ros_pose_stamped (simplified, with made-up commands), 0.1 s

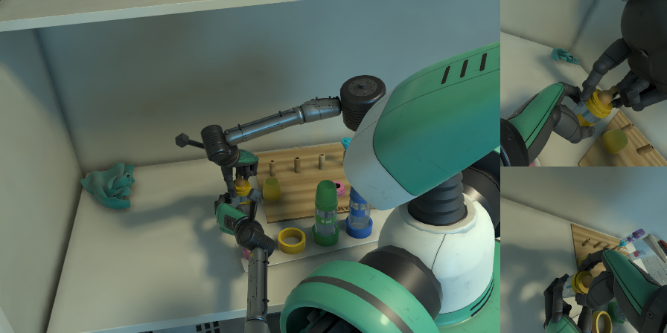R 590 -163 123, 1 -1 -100, 26 -97 1, 44, tips 8 15 124, 25 71 125, 8 77 126, -10 43 55, -22 42 51. L 587 -165 70, 38 -86 -33, -91 -40 0, 44, tips 14 -15 124, 26 -72 125, 8 -76 125, -10 -43 56, -22 -42 51. Base. Camera -126 545 883, 56 -60 -57, -76 -65 -6
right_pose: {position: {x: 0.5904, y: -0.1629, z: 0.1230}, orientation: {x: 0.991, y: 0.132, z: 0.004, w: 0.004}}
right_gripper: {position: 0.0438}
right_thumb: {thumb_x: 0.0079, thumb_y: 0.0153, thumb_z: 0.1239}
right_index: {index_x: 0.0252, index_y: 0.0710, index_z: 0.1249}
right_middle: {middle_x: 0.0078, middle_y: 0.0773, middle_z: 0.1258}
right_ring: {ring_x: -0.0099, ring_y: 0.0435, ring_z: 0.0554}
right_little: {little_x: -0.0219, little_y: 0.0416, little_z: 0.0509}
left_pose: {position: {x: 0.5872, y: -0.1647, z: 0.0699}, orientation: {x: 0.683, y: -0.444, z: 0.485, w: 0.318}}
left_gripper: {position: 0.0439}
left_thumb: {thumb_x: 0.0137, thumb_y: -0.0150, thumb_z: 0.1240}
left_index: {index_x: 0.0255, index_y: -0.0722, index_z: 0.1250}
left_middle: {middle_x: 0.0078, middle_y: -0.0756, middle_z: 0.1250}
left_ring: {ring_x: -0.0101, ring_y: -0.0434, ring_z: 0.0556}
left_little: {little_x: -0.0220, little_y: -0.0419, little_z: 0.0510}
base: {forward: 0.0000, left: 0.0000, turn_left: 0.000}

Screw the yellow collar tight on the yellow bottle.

right_pose: {position: {x: 0.5905, y: -0.1645, z: 0.1225}, orientation: {x: 0.992, y: 0.125, z: 0.002, w: 0.003}}
right_gripper: {position: 0.0395}
right_thumb: {thumb_x: 0.0069, thumb_y: 0.0153, thumb_z: 0.1239}
right_index: {index_x: 0.0252, index_y: 0.0720, index_z: 0.1249}
right_middle: {middle_x: 0.0078, middle_y: 0.0783, middle_z: 0.1258}
right_ring: {ring_x: -0.0100, ring_y: 0.0437, ring_z: 0.0553}
right_little: {little_x: -0.0215, little_y: 0.0416, little_z: 0.0509}
left_pose: {position: {x: 0.5897, y: -0.1605, z: 0.0618}, orientation: {x: 0.692, y: -0.436, z: 0.484, w: 0.311}}
left_gripper: {position: 0.0293}
left_thumb: {thumb_x: 0.0187, thumb_y: -0.0600, thumb_z: 0.1090}
left_index: {index_x: 0.0209, index_y: -0.0487, index_z: 0.1172}
left_middle: {middle_x: 0.0051, middle_y: -0.0531, middle_z: 0.1169}
left_ring: {ring_x: -0.0102, ring_y: -0.0437, ring_z: 0.0553}
left_little: {little_x: -0.0215, little_y: -0.0420, little_z: 0.0512}
base: {forward: 0.0000, left: 0.0001, turn_left: 0.000}
